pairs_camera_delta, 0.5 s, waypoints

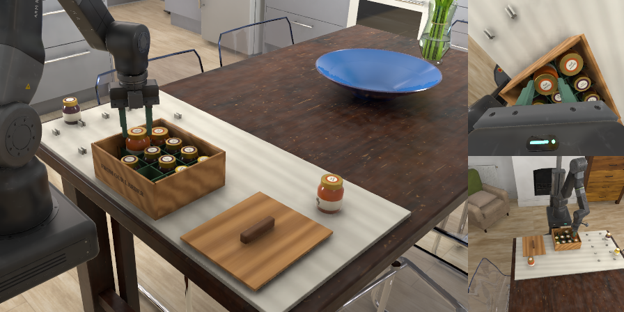R -235 -62 1259, -2 87 50, 97 -11 23, 47. Base. Camera 697, 2 -87 -50

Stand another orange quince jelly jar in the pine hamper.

position x=-1 y=+19 z=+11 rotation rx=+0.1 ry=+0.0 rz=+0.0 grip=+15 | base forward=+0 left=+0 turn_left=+0.0
